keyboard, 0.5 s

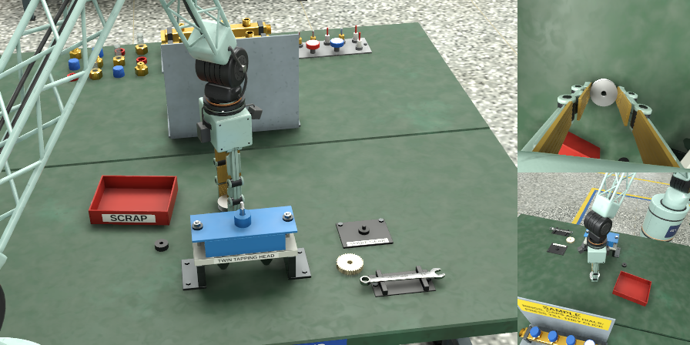R -99 1110 1522, 0 100 0, 37 0 -93, 54. Base. Camera 1137, -2 57 82, 100 3 0

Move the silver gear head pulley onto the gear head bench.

> z14
